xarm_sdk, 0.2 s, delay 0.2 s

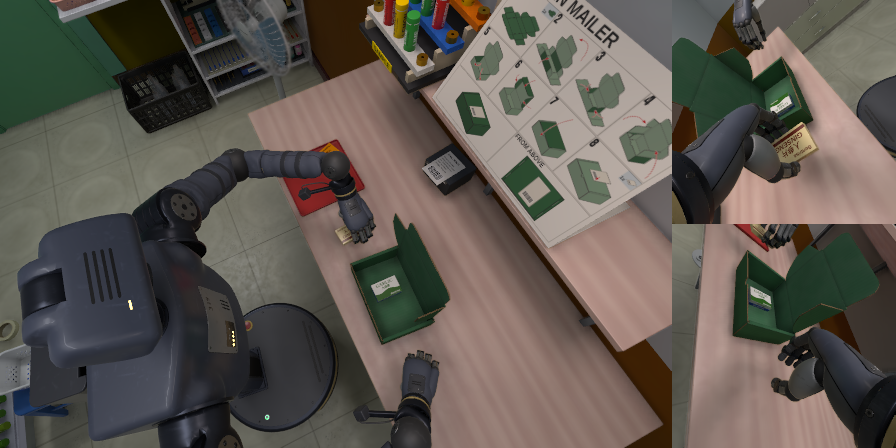R 470 -210 968, 18 -2 -98, 47 88 7, 29, tips 14 25 125, 21 69 125, 4 69 126, -13 70 122, -27 73 109. L 452 197 962, 0 0 -100, -17 99 0, 46, tips 15 -12 124, 21 -73 125, 4 -73 125, -12 -73 121, -28 -70 109. Base. Camera 353 -186 1926, 6 40 -91, 95 -31 -7
right.set_servo_cartesian([470.3, -210.0, 968.5, 176.1, 9.8, 151.3])
right.set_gripper_position(258)
right.move_thumb(14.5, 24.8, 124.6)
right.move_index(21.0, 69.1, 125.2)
right.move_middle(3.6, 68.9, 125.6)
right.move_ring(-12.5, 69.9, 121.7)
right.move_little(-27.0, 72.5, 109.4)
left.set_servo_cartesian([452.1, 196.9, 962.2, 179.7, -0.1, -170.5])
left.set_gripper_position(406)
left.move_thumb(15.5, -12.4, 124.4)
left.move_index(21.0, -73.1, 125.4)
left.move_middle(3.7, -73.3, 125.4)
left.move_ring(-12.1, -72.9, 121.2)
left.move_little(-27.5, -69.7, 109.3)
base.move(0.0, 0.0, 0.0)

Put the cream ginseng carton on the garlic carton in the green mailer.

right.set_servo_cartesian([470.3, -210.2, 968.3, 176.1, 9.7, 151.4])
right.set_gripper_position(263)
right.move_thumb(14.6, 24.6, 124.6)
right.move_index(20.9, 69.6, 125.4)
right.move_middle(3.7, 69.1, 125.6)
right.move_ring(-12.6, 70.2, 121.7)
right.move_little(-27.1, 72.3, 109.4)
left.set_servo_cartesian([483.2, 79.1, 960.0, 180.2, -0.1, -172.5])
left.set_gripper_position(277)
left.move_thumb(14.5, -25.4, 123.4)
left.move_index(21.0, -66.1, 124.4)
left.move_middle(3.8, -71.8, 124.5)
left.move_ring(-12.0, -71.1, 120.8)
base.move(-0.1, 0.0, 0.0)
